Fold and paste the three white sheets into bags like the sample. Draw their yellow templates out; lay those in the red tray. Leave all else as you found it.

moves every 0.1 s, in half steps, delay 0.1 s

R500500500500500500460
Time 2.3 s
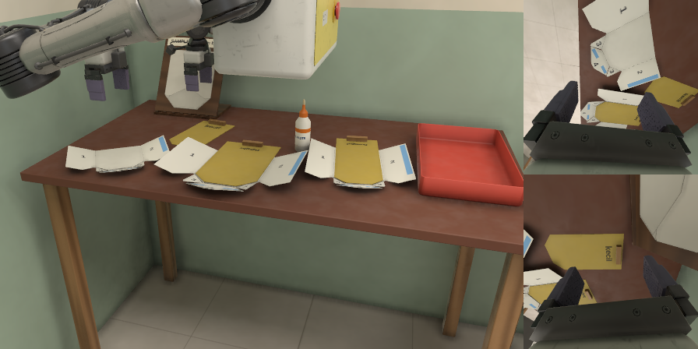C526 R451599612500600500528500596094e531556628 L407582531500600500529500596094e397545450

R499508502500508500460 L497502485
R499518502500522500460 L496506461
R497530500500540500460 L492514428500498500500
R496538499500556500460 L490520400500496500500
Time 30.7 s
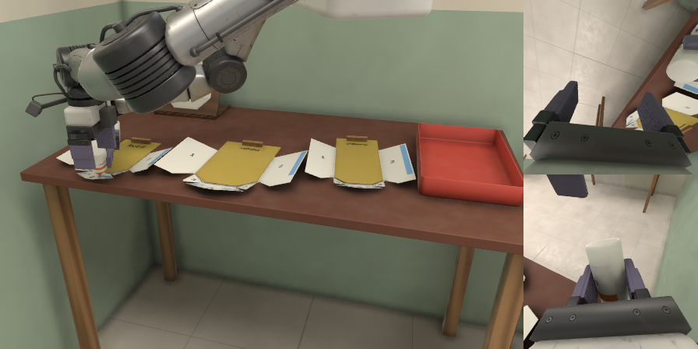C526 R406613496515546413403488478041e477571552 L417596466500600500510500599094e463535400

R526496493
R528478500502500494500
R536460509509498486500
R560468522516496477500
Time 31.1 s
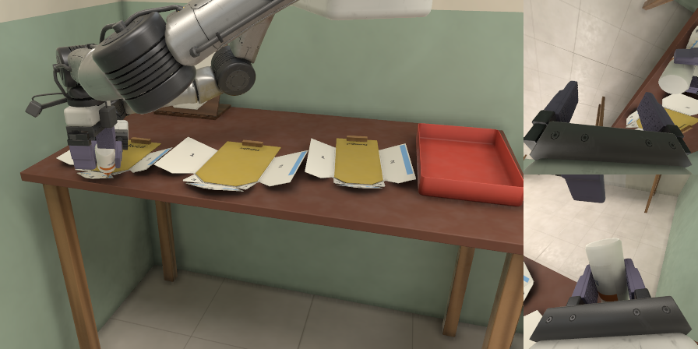C526 R412611495515547413403490478041e482573554 L417596465500600500510500599094e463535400

R583490528523496470500
R583510525520498470500e547506531
R561518520514498477500
R531522510
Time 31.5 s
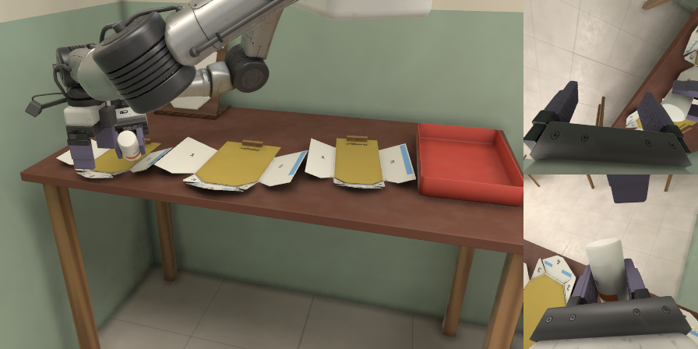C526 R425608499525554420403509476041e491574562 L417596466500600500510500599094e463535400

R511522509503498497500
R509514533
R517504564
R523500585
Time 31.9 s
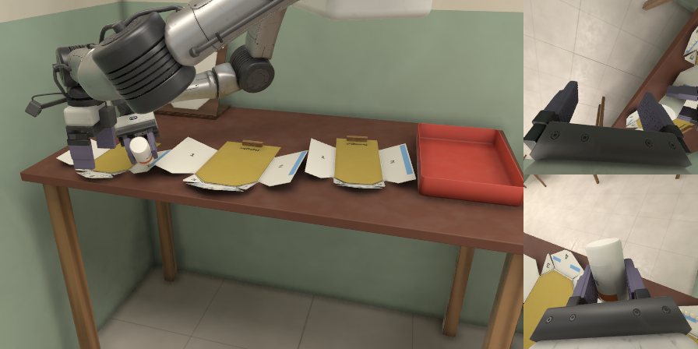C526 R431612503530556422405517475041e494574565 L417596465500600500510500599094e463535400

R525500586
R525500583
R523496576
R514484548
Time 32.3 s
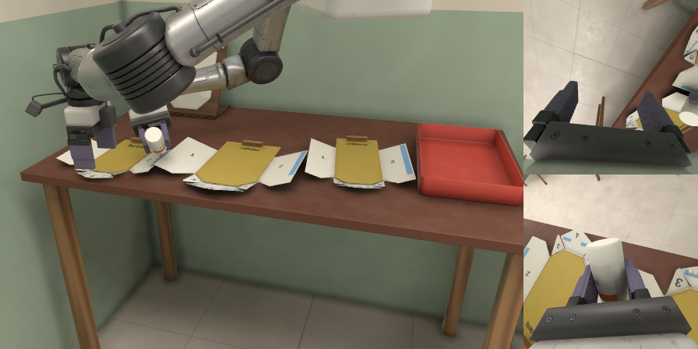C526 R436612521530556422405517475041e500570575 L417596466500600500510500599094e463535400

R504472517
R500478500
R498490499
hold
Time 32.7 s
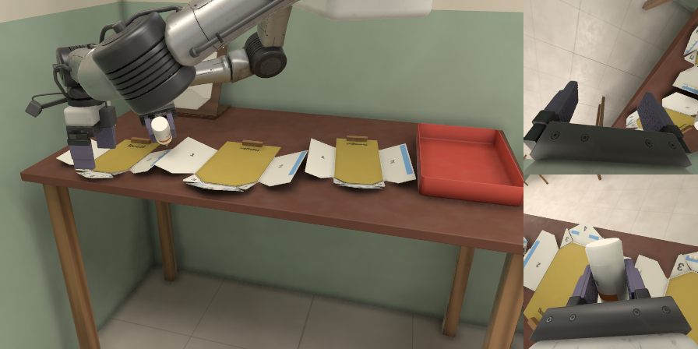C526 R438608527530556423405517475041e503568580 L417596466500600500510500599094e463535400

hold
R510484482500496503500 L524492496500510500500e501494480
R525468464499488507500 L550484493500524500500e505492463
R550462440500476513500 L578476484500542500500e511490444
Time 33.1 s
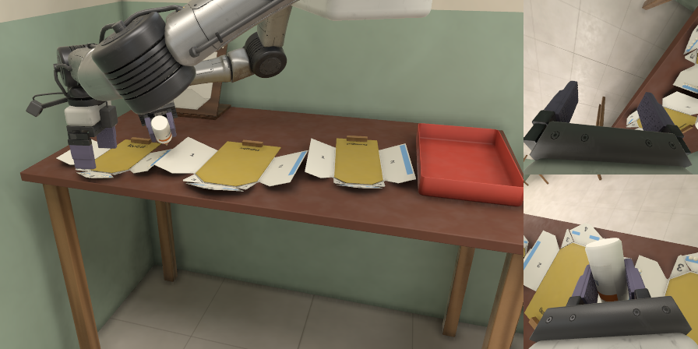C526 R438607526530556423405516474041e503568580 L419596466500600500513500599094e463535398

R568466424496464517500 L595470483500556500500e513486438
R579472418493456520500 L601468482500566500500e512482442
R582480417492454519500 L599468484500572500500e510480451
R585488420490452518500 L598468485500574500500e507478457
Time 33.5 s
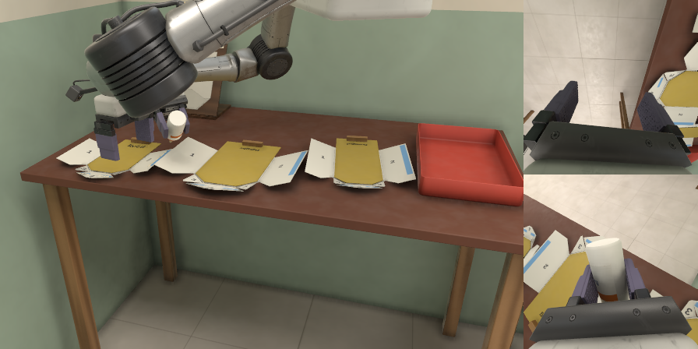C526 R452600511541559430412504452041e506569579 L437590462500600500548500588094e466532387

R585494420489454517500 L599468484500572500500e505476463
R584502421488460514500 L601470482500564497500
R579508428489466509500e515520460 L598472483500554497500
R554516451492478506500 L577482489498536499500
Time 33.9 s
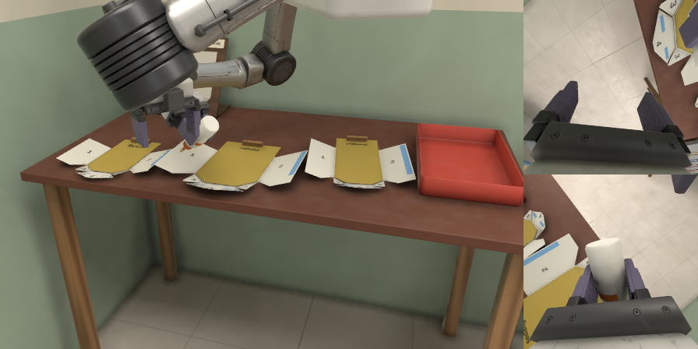C526 R470599495554560441432490427041e508573573 L458583459499600500585500553094e467527378

R527522473 L550492493500516500500
R507518495 L521498499500504500500
R500506500500500500500
hold
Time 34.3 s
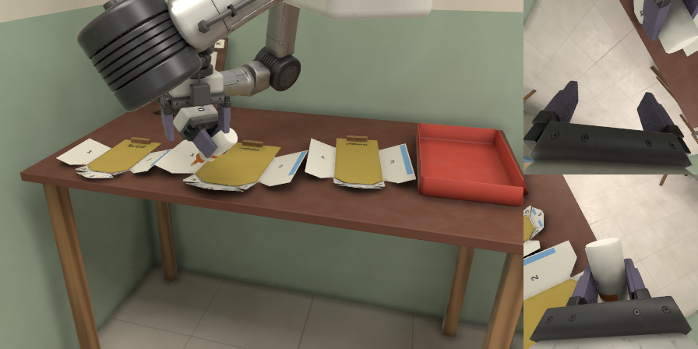C526 R477602488558560445440485421041e510575568 L470581457499600500592500538094e468527376

hold
hold
hold
R499520502
R500542503
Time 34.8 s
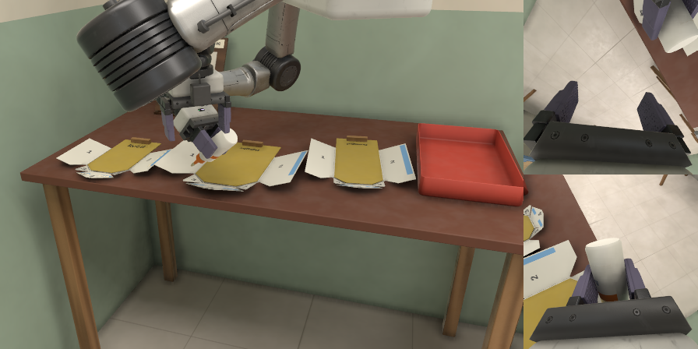C526 R477602488558560445440485421041e510575568 L470581457500600500592500538094e468527376

R503550503
R503548503
R502538501500500500500
R501528498
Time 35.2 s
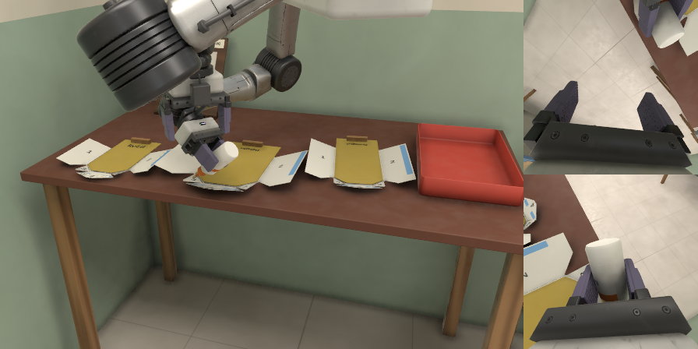C526 R478612488559559445441485421041e511575568 L470581457500600500592500538094e468527376

R514514496
R528504492
R537500490e528504497
R540498489e531502497
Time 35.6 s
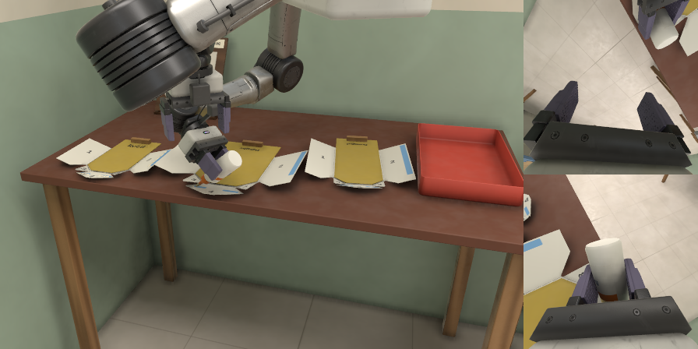C526 R480616487559560445441485421041e513575567 L470581457500600500592500538094e468527376

R552488484e538500501
R565480479 L500498500
R559494482
R544512487
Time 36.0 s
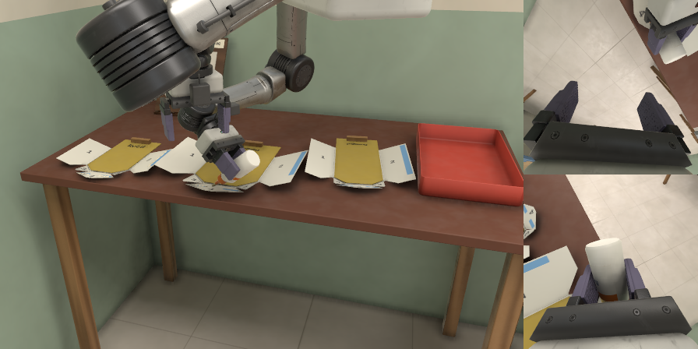C526 R491614484558560445440485421041e521576567 L470581457500600500592500538094e468527376

R533514491
R535506490
R536500488
R539494491500500497500
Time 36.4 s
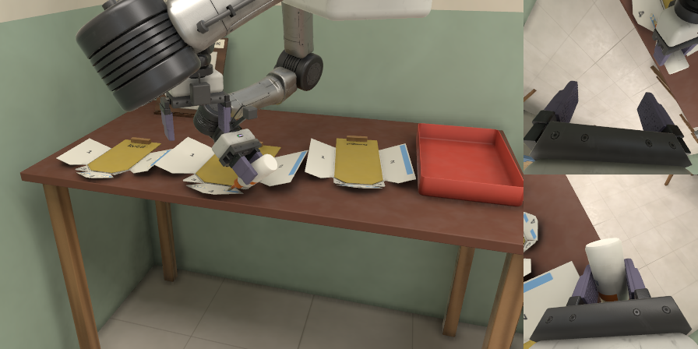C526 R500616481558559445440485421041e526575567 L470581457500600500592500538094e468527376

R543470502501500493500e532492508
R557446516504498485500e537484521
R587446533509498474500e550474534
R612460544509498464500e562464541
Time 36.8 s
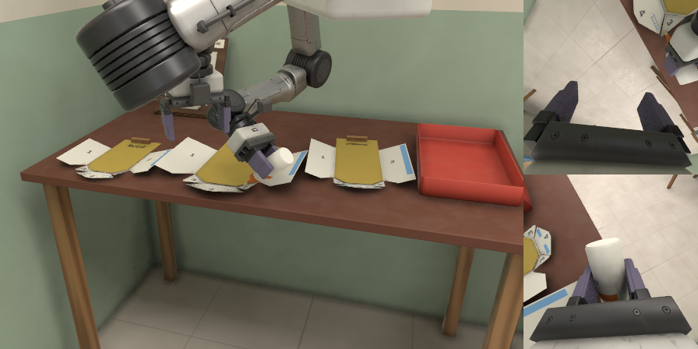C526 R509610482562557446440489421041e533573569 L470581457500600500592500538094e468527376

R609480541507498467500e559464539
R584496531505498478500e542470527
R543510515503498490500e521486512
R515518510501498496500e506494505
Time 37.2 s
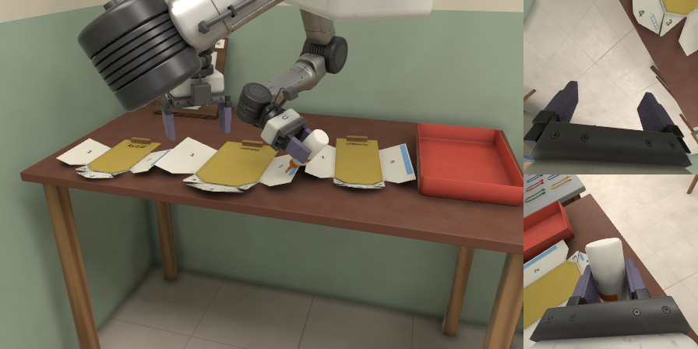C526 R529605489572547449440506420041e544566577 L470581457500600500592500538094e468527376

R510514535e507482526
R519506568e512460554
R526500587e516446568
R526500587e515442567
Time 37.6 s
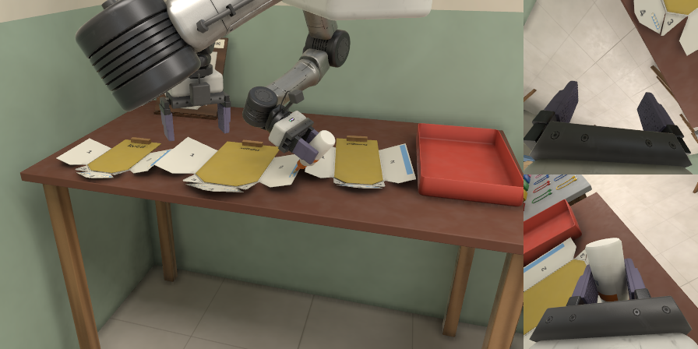C526 R534607497575545450441508419041e546562583 L470581457500600500592500538094e468527376

R523500582
R525500583
R526500584
R526498579
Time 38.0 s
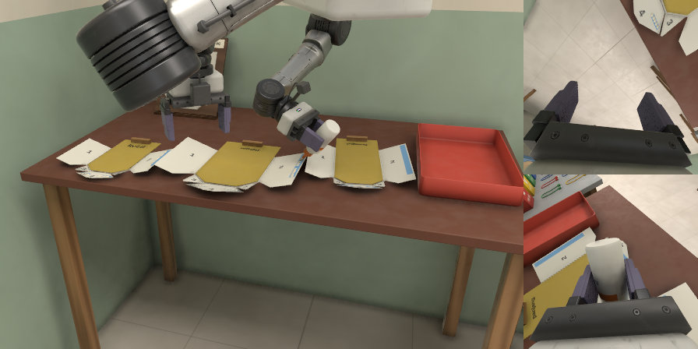C526 R539607515574545450441508420041e548549597 L470581457500600500592500538094e468527376

R516484550e505452535
R506470518e505470519
R500476500
hold
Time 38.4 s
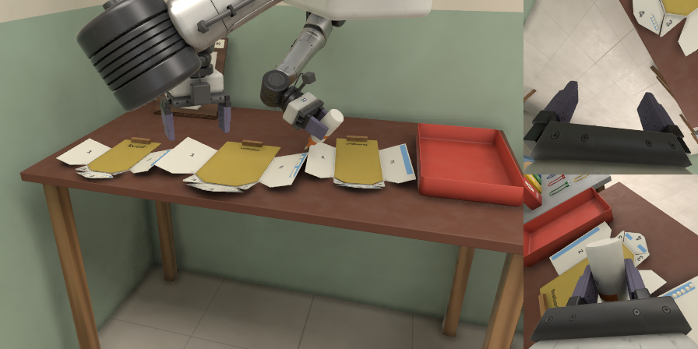C526 R543605526574545450441508420041e549539604 L470581457500600500592500538094e468527376

hold
hold
R517500501501492508500 L518508515500510500500
R533498504500480516500 L540516533500522500500
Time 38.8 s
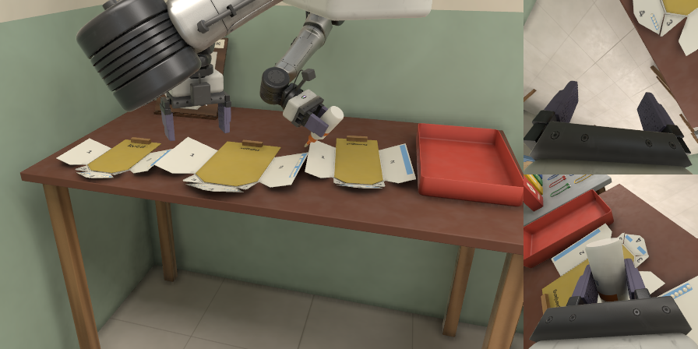C526 R543603526574545451442508419041e549538605 L470581457500600500592500538094e468527376

R549498510502462523500 L565526554500540500500
R554500511501450527500e501502498 L578530565500556500500
R555500509501442527500e503512490 L581530568500566500500
R554498511501438521500e500522484 L581530568501570498500
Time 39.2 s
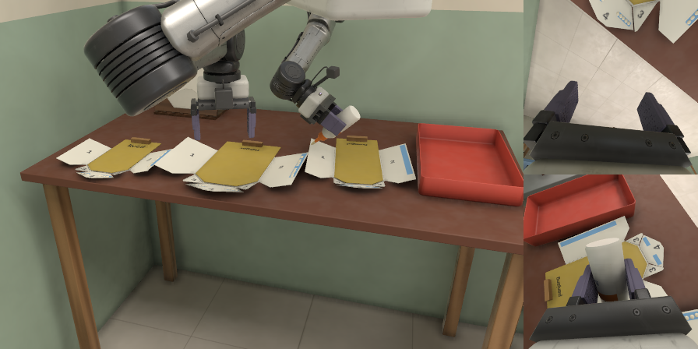C526 R553603528577558473467500406041e549537605 L484586469499600500600501506094e465532387

R551498511501436514500e498532477 L580530567501570498500
R548498511501436508500e500538472 L578530565500568500500
R554498511502438501500e506538468 L580532567500562500500
R556498511503444497500e510534466 L578532565500552500500
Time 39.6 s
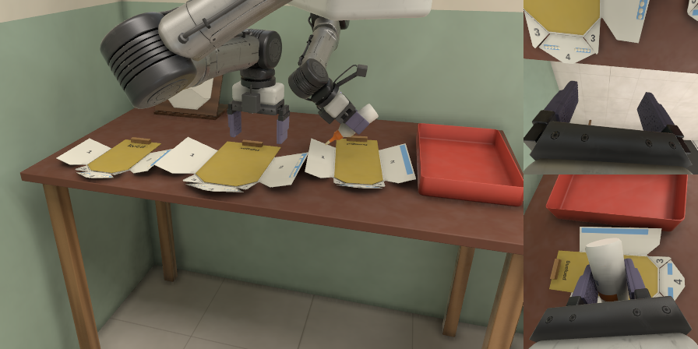C526 R564603530575566509513499401041e549543601 L501593483500600500590500457094e462536409

R546504507501464496500 L560528550500532500500
R530510504500484497500 L537522531501516498500e521526541
R514508502 L515512513e515522510
Le508512499
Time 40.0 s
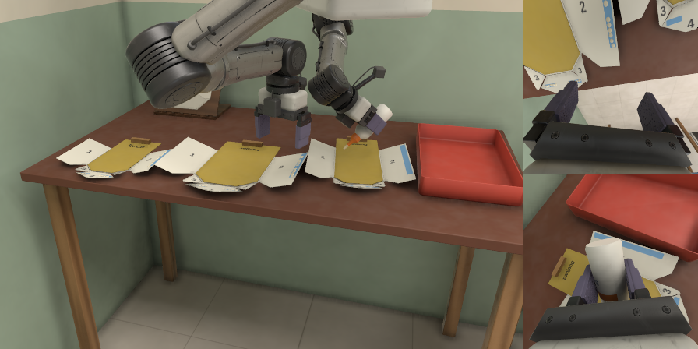C526 R573604532572564527535499406041e551548596 L512598492500600500579500439094e465542425

hold
hold
hold
B499500505
B497502513
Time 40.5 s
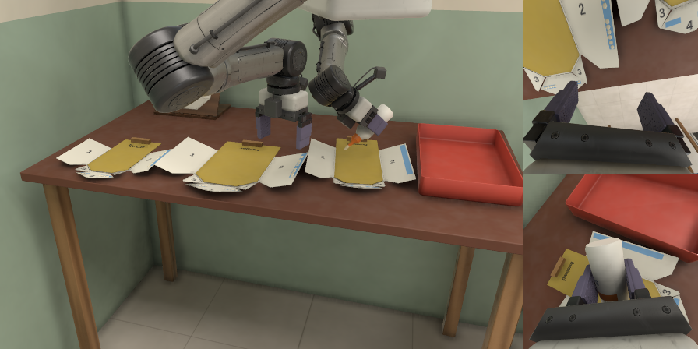C526 R573604532572564526535499406041e551548596 L512598492500600500579500439094e466543425

B495503523
B492504532
B490506541
B488508550
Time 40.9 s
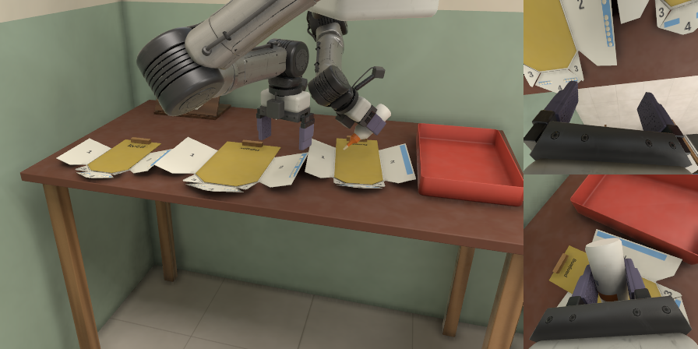C526 R572604533570564530540499408041e546548596 L513598490500600500583500444094e472543420

B486510558
B485512564
B484513570
B483515575
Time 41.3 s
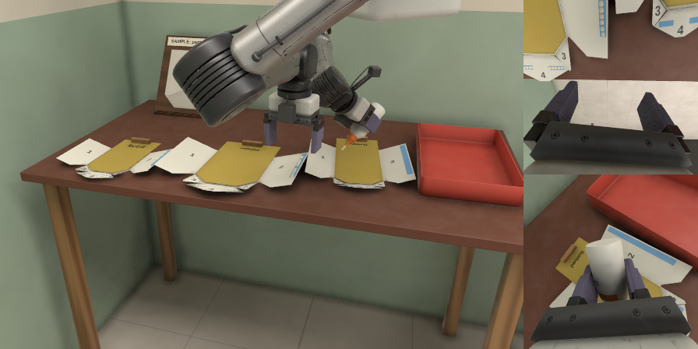C526 R569604535565564542555499416041e533548593 L518598483500600501591500458094e489543407

B483517579
B483519581
B484521583
B485522584
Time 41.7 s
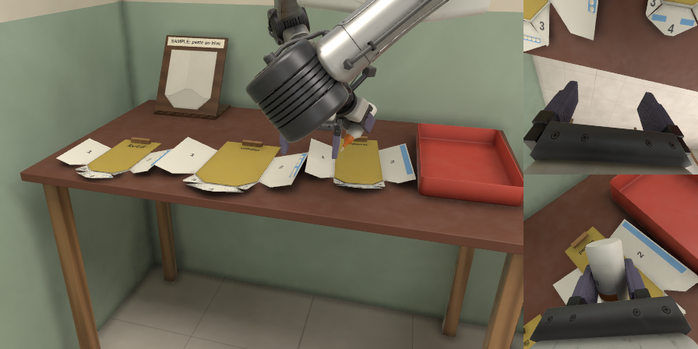C526 R564604536553564555572499431041e517548584 L526598474500600500598500480094e515543393

B487522584
B488522582
B490522579
B492522575
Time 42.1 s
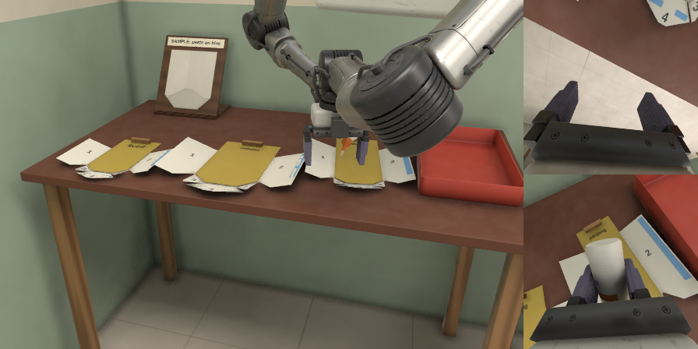C526 R559604532538564566587499450041e501548568 L537598463500600500600500504094e546543382

B494520569
B496518564
B497516557
B498514549
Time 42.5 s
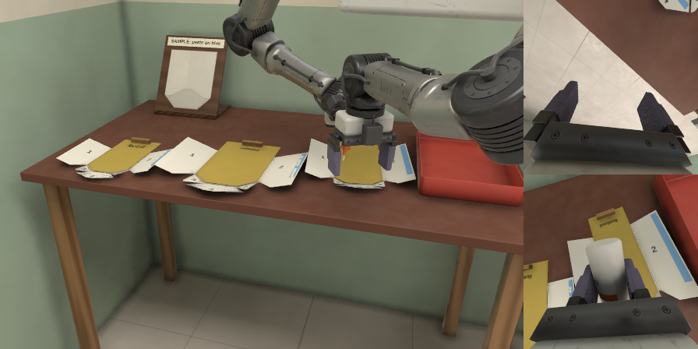C526 R555604526524564573595499469041e491548549 L548598454500600501597500525094e573543377

B499512541
B499509532
B499506523
B500503513
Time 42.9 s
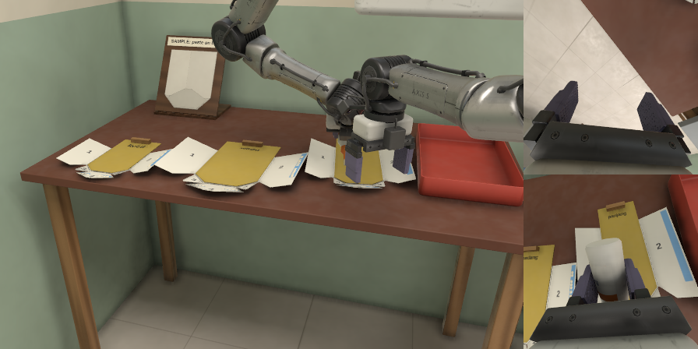C526 R553604522515564575598499482041e486548536 L555598449500600500593500537094e590543375

hold
hold
hold
hold
